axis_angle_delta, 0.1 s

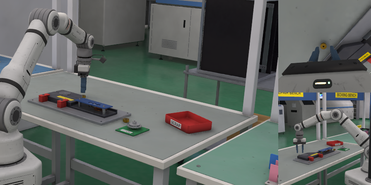R 580 367 47, -1 0 -100, -56 -83 0, 37. Camera -448 -1467 592, 57 78 -25, 81 -58 5

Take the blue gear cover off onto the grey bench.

position: -1.0 -3.1 3.2; rotation: 0.00 0.00 -1.00 5.0; gripper: 6.6
